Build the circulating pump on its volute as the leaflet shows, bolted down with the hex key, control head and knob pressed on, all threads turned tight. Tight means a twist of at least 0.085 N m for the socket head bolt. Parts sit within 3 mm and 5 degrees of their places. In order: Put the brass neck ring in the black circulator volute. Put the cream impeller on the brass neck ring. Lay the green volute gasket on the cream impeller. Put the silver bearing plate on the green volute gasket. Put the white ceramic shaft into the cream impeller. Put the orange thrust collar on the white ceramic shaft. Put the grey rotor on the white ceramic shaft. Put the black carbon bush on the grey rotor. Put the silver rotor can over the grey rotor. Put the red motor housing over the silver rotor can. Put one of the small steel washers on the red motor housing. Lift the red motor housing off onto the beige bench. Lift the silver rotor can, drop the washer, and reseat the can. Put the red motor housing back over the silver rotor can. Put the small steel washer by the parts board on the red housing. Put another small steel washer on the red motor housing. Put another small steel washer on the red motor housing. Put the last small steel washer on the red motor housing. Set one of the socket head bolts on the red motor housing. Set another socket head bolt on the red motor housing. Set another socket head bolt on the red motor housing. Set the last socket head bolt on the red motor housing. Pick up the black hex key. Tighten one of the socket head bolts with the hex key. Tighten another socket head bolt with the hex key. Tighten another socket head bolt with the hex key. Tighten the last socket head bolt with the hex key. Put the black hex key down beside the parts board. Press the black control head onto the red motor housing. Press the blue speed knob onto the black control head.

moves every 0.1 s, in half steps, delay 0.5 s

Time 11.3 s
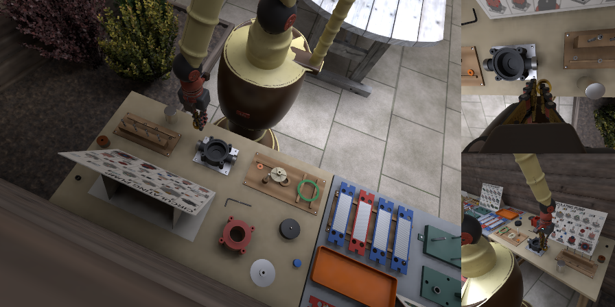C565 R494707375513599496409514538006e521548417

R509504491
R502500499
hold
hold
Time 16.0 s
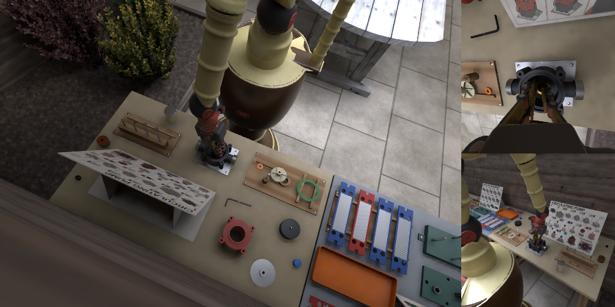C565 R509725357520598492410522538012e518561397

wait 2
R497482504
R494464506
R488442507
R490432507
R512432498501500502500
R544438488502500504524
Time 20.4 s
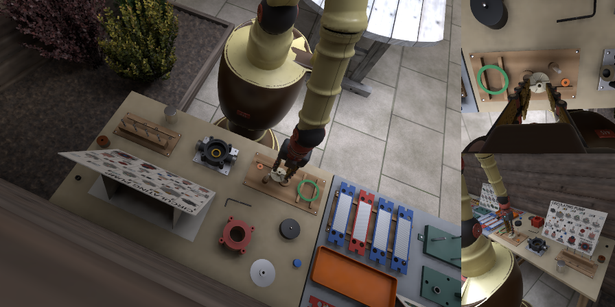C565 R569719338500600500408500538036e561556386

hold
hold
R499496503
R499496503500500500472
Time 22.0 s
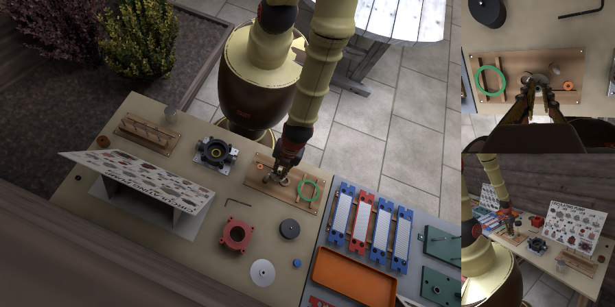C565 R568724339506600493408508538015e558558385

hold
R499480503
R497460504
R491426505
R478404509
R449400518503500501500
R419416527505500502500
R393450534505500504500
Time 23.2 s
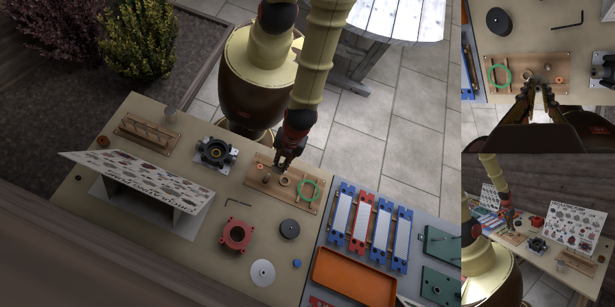C565 R563706341506600493408509538015e554547400

R384536541
R397532536504500507500
R417524530
R443514521503500505500
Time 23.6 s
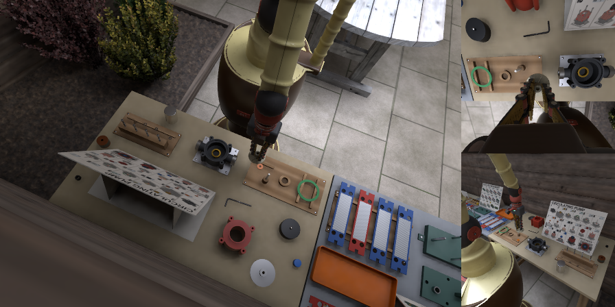C565 R540701348505600496408507539015e545543407

R465508514
R481504508
hold
hold
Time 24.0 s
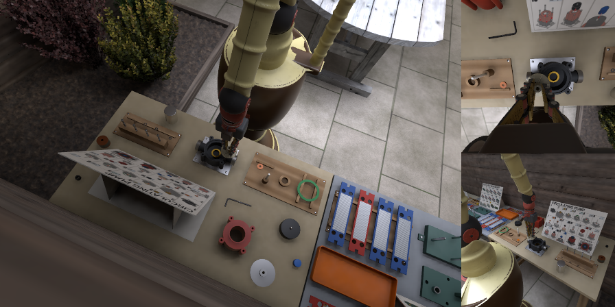C565 R516708355503600499408503539015e533547403

hold
hold
hold
hold
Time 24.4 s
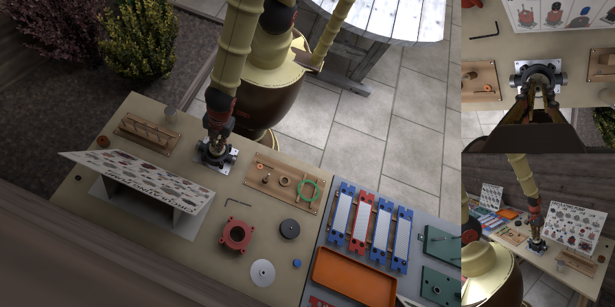C565 R508711358501600500408501539015e529549402

hold
R498502501
R498506501501500502500
R501510502
R501510502
R499508503
R499506503
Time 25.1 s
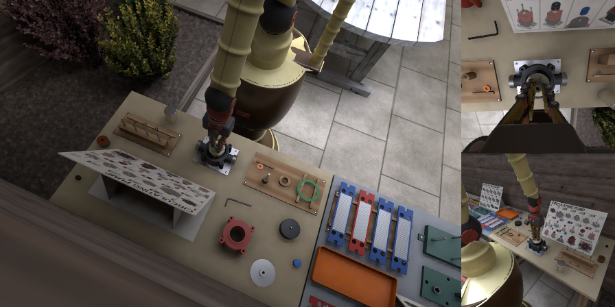C565 R508711358501600500408501539015e529549402

R499508503
R498508501
R498508501
R501508502
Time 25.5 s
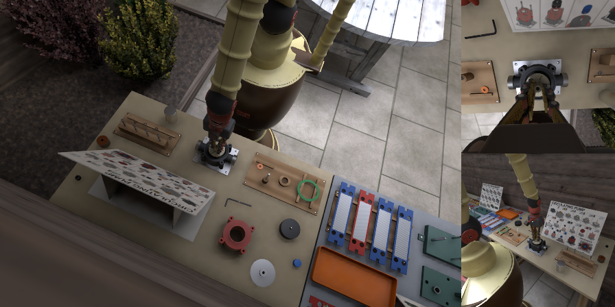C565 R508713358500600501408500539015e528550400

R501508502
R499508503
R499508503
R499510503
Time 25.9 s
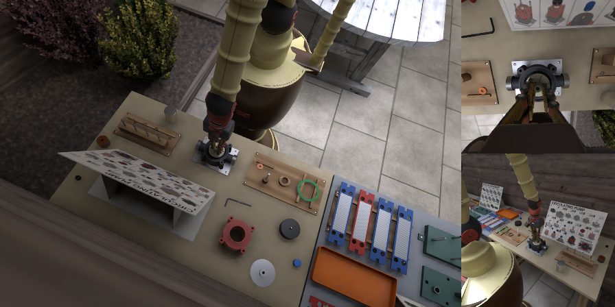C565 R507715358500600501408500539015e528552399

R499508503
R499508503
R499508503
R501508502
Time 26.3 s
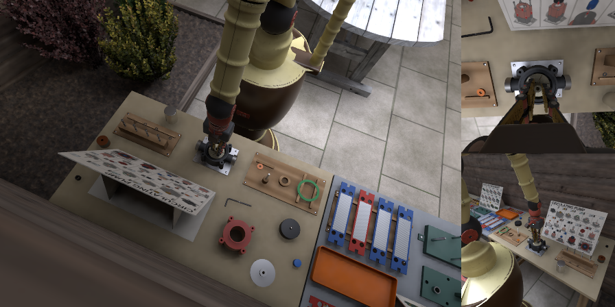C565 R507718358500600501408500539015e527553397

R501506502
R499498503
hold
hold
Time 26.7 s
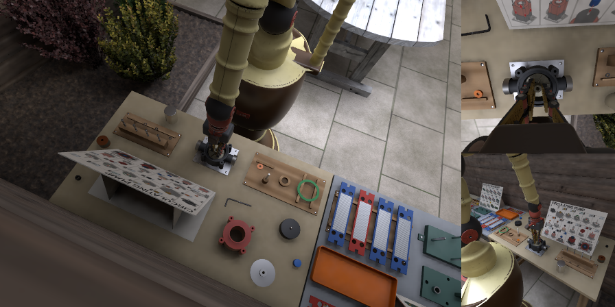C565 R507720358500600501408500539015e526555395

hold
hold
hold
R500498500500500500510
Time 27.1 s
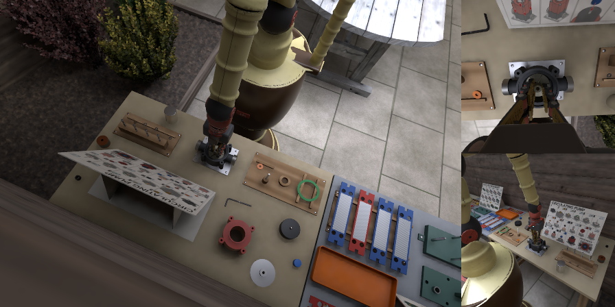C565 R507721358500600500408500539015e526555395

hold
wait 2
R499496503
hold
hold
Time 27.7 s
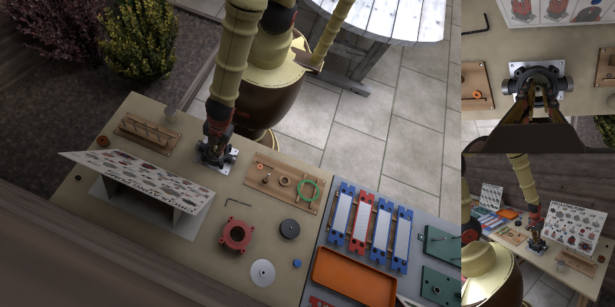C565 R507721358500600501408500539015e526555395

hold
hold
hold
hold
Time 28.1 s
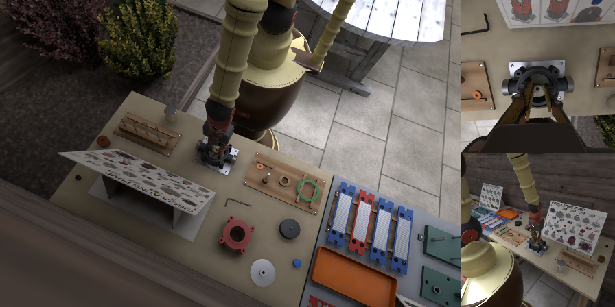C565 R507721358500600501408500539025e526555394

R501480502
R503462501
R520444494
R545438487500500500540
R578438472500498500540
R604446461499498498540
R621460454499500498540
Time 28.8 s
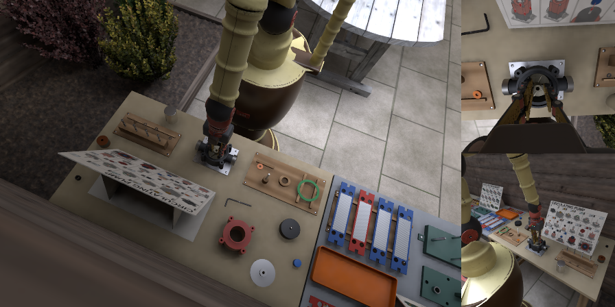C565 R507720358500600501408500539025e526555395

R624472453499500498540
R625486454501500497540
R627496453500500496540
R627508453498500496540
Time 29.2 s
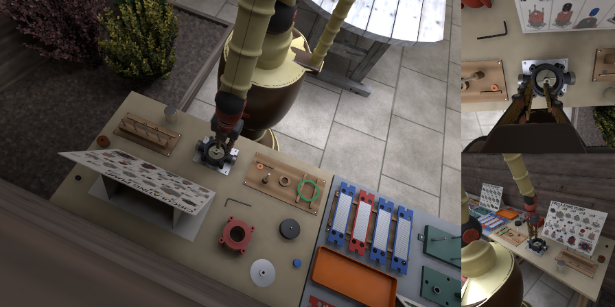C565 R516708355499600500408499538026e535547402

R625516454498500496537
R623528455
R620540457
R615552460
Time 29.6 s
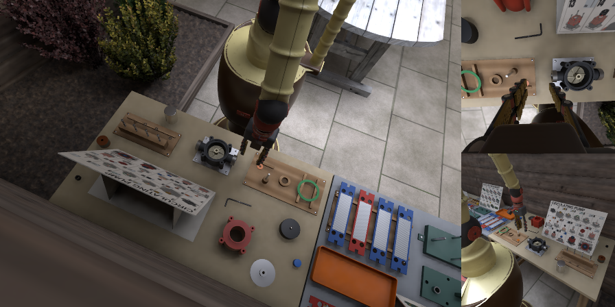C565 R541702345498600500408498538056e547545402

R608560461
R591560468
R571554476
R546540485
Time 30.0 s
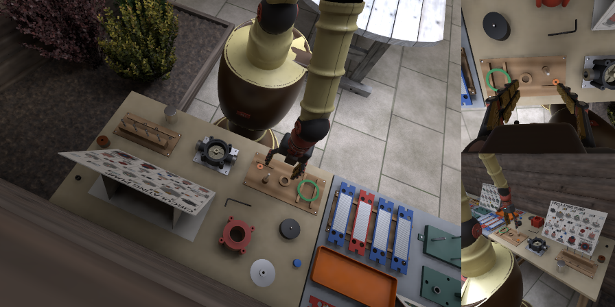C565 R567706335498600500408498538092e559550393

R528524492
R512510498
hold
hold
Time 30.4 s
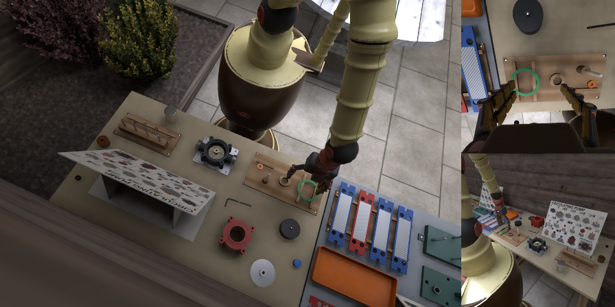C565 R589718326498600501408498538102e572561381

hold
hold
hold
hold
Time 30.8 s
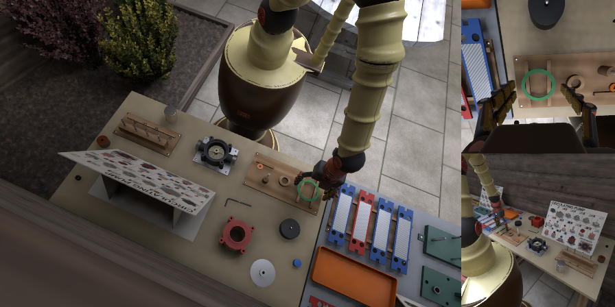C565 R596724324499600500408499538102e577566377

R498506501
R496514502
R496518502
R498514501499500498500
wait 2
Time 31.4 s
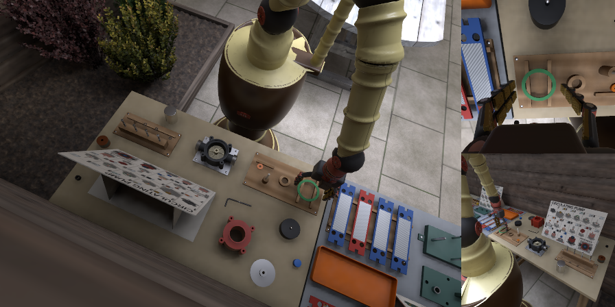C565 R596725324500600500408500538102e577566377

hold
R499496503500500500473
hold
hold
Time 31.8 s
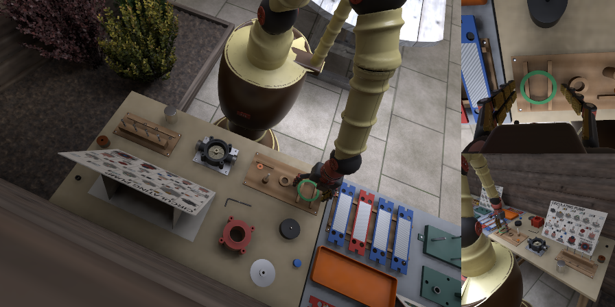C565 R596728323500600500408500538102e577569375

hold
hold
hold
hold
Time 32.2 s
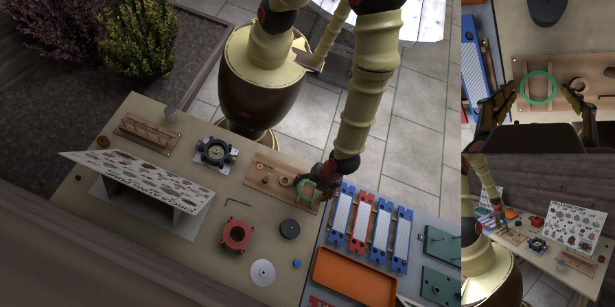C565 R596728323500600500408500538102e577569375

hold
hold
hold
hold
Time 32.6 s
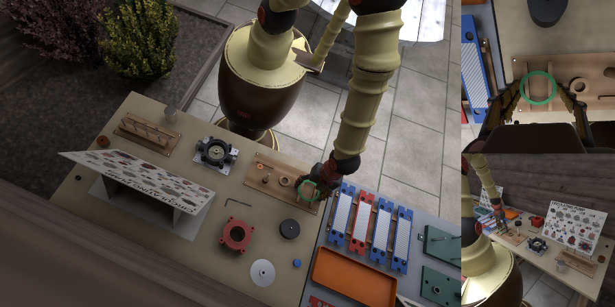C565 R596728323500600500408500538084e577569375

hold
R497482504
R494462506
R476434510
R452418521
R424416531
R402430541
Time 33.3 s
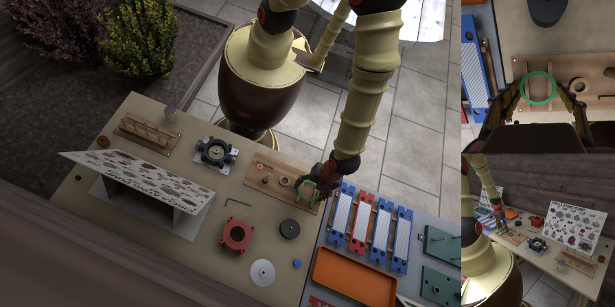C565 R596728323500600500408500538083e577569375

R387448544
R384462545
R380476547
R378486548
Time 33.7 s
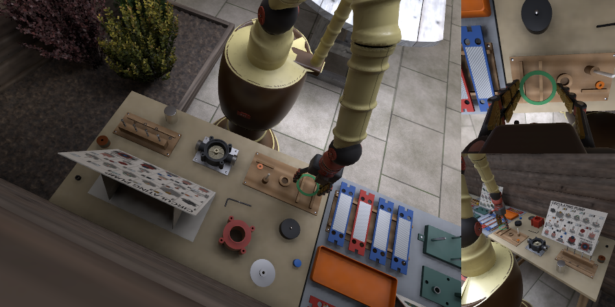C565 R590715326501600499408501538083e572560382

R377494549
R376502552
R376512552
R378520551
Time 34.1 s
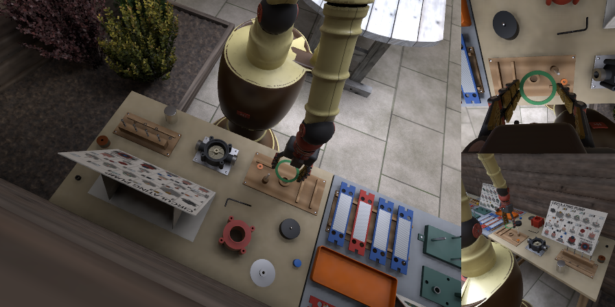C565 R567705335502600499408502538083e559550394

R380526547
R386532546
R402534541
R420532533
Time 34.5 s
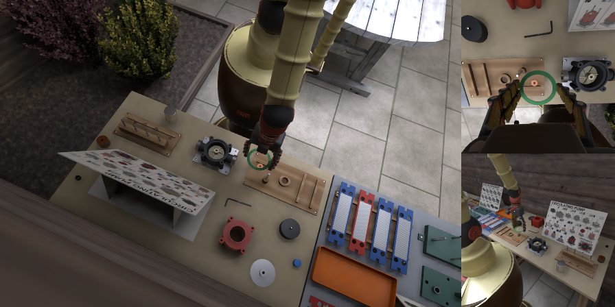C565 R542705345502600499408502538083e547547400

R447524524
R467516515
R486506507
R496500505
